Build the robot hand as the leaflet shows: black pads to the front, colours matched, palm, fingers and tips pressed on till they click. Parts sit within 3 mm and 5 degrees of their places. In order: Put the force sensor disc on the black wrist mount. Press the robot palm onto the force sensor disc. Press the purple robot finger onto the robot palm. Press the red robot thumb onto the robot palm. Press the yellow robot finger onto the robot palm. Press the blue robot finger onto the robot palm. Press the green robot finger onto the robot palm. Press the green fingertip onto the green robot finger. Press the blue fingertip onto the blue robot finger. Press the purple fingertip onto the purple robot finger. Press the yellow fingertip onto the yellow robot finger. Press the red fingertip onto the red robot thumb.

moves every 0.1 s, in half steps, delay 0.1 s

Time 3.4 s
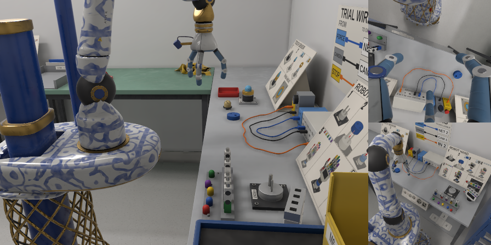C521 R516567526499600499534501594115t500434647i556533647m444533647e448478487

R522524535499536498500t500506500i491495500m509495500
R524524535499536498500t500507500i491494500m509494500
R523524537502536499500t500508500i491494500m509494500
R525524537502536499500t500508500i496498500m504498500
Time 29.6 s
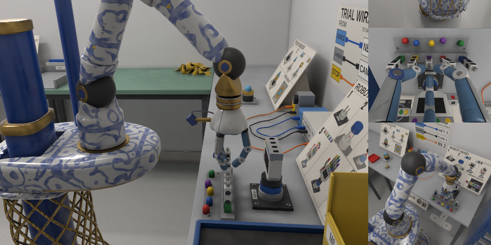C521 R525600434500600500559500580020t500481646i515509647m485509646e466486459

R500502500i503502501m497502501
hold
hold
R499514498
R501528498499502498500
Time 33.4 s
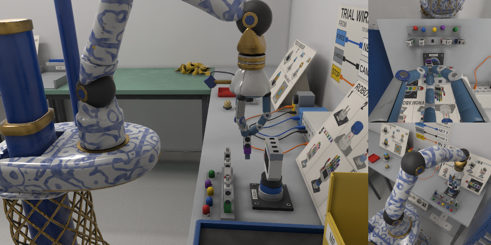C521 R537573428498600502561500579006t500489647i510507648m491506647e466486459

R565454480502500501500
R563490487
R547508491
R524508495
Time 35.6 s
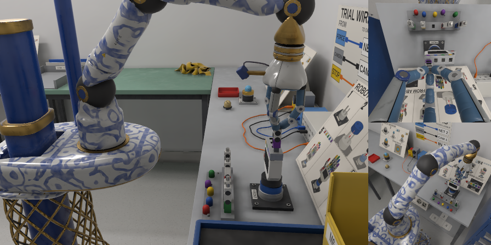C521 R552570423495600506561498579006t500489647i510507648m491506647e481497451

R500520500
R500522500
R500524500
R502526499
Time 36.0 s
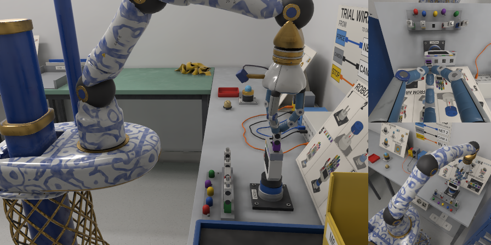C521 R552572423496600506561498579006t500489647i510507648m491506646e481497451

R502520499
hold
R502514499
R500506500
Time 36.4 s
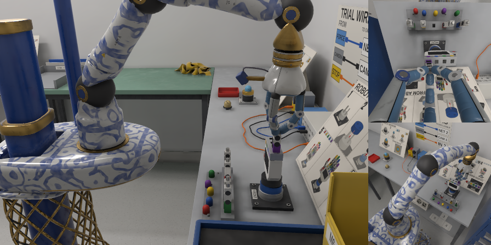C521 R552573423496600506561498579006t500489647i510507648m491506646e481497451

R500500500
R500494500
hold
hold
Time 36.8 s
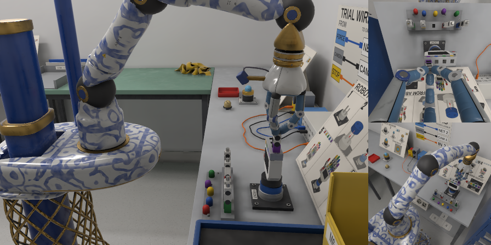C521 R552573423495600507561498579006t500489647i510507648m491506647e481497451

Ri481488487m516490489
R500492500t500510494i487491490m511493492
Rt500501497i497497495m501498497
Rt500494499i504502498m494502500
Rt500493499i505503499m493503500
Rt500493501i507504501
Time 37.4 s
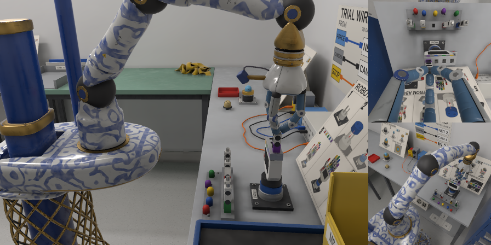C521 R552572423495600507561498579006t500488646i509506646m491506646e481497451

Rt500497501i504502501m497502501
hold
Rt500501500
hold
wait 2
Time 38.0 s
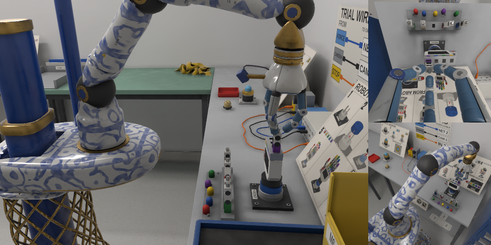C521 R552572423495600507561498579020t500482647i516509647m485509647e481497451

R500476500
R497458503
R484470517498500499500
R471500531497500497500
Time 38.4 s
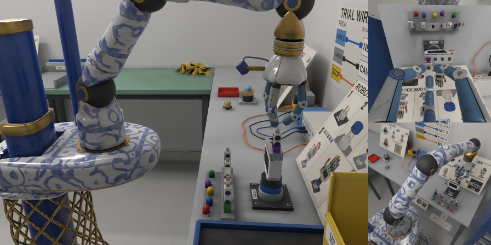C521 R551566424496600506561498579020t500482647i516509647m485509647e480496452

R457532545497500497500
R447558554497498497500
R442570560496498499500
R440572560496500499500
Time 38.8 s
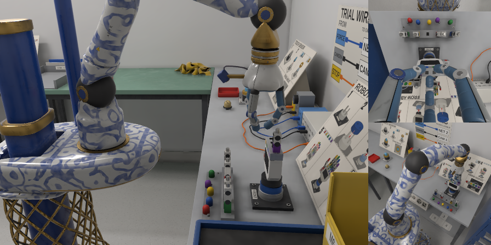C521 R542575434498600504560498580020t500482647i516509647m485509647e471489458

R442574560497500497500
R445574557497498497500
R455572546
R471562531
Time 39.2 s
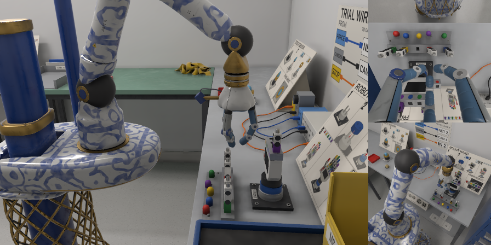C521 R530591446500600500560499580020t500482647i516509647m485509647e464484464

R485542514500500500500
R495522505
hold
R500502500
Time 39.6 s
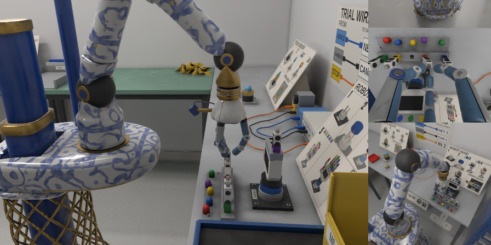C521 R527599449500600500560500580020t500482647i516509647m485509647e465484465

hold
hold
R499516498
R499530496
R499526498
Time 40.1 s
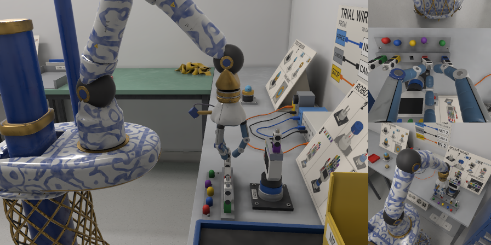C521 R527600448500600500560500580020t500482647i516509647m485509647e466485464

R500516500
hold
hold
hold
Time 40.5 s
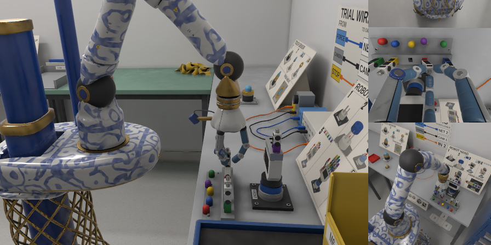C521 R527604448500600500560500580020t500482647i516509647m485509647e469486463

Rt500505500i496498500m505497500
hold
Rt500505500i496497500m505497500
Rt500505500i496497500m505497500
Rt500505500i495497500m505497500
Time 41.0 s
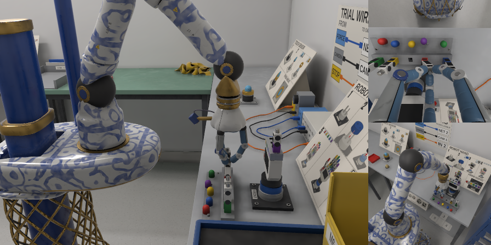C521 R527604448500600500560500580011t500487647i513507647m489506647e469486463

Rt500506500m501499500
Rt500501499i494496499
Rt500505497i493496496m507496496
Rt500509495i487492492m514492492
Rt500515492i483489488m519489488
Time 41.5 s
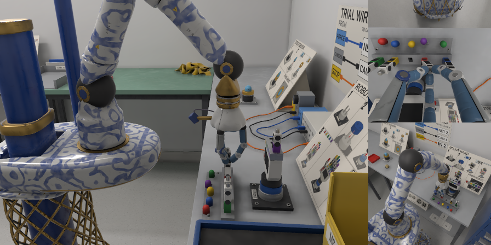C521 R527604448500600500560500580008t500489648i511507648m490506648e468486463

R502494499i481489487m519490488
R502478499
R500468500
R500474500
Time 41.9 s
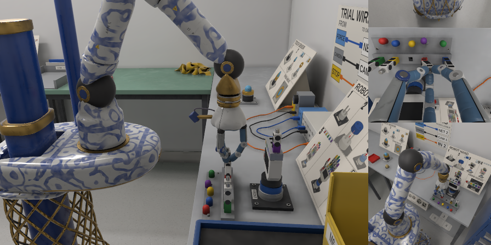C521 R527603448500600501560500580006t500490647i511507648m491505647e467485463

R499486498
hold
R500498500
hold
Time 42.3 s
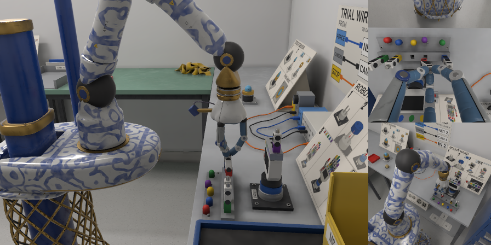C521 R527599448500600500560499580006t500490647i511507648m492505647e465484464

hold
hold
R480498503
R464492506502502501500
R473478508
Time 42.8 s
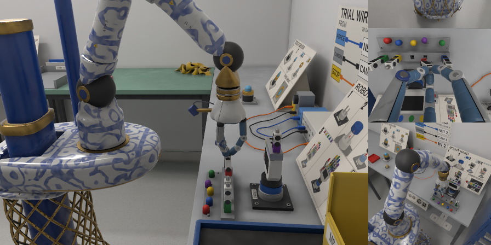C521 R525599448500600500560500580006t500490647i511507648m492505647e464484465

R498466509504504501500
R532454510505504503500
R560444508505502503500
R577442508505502503500
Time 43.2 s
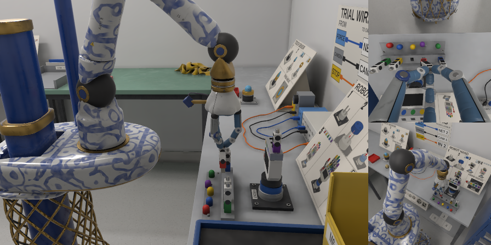C521 R523593450500600503561498579006t500490647i511507648m492505647e461482467

R581444508505504503500
R587452505504504501500
R588464502504502499500
R577482499
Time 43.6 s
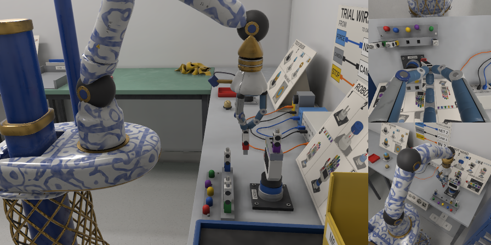C521 R541580452498600506563497577006t500490647i511507648m492505647e469486464

R559494496502500499500
R538500496
R520502498
R508502500
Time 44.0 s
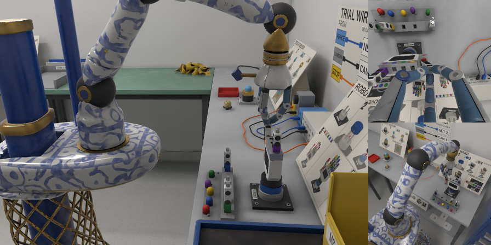C521 R555578452497600508563496577006t500490647i511507648m492505647e479492462

R502500499
hold
hold
R498506499
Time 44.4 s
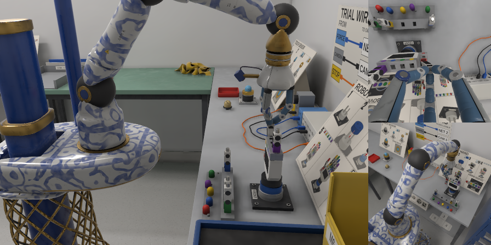C521 R556578452498600508563496577006t500490647i511507648m492505647e480493461

R498512499
R499514498
R499512498
R500510500
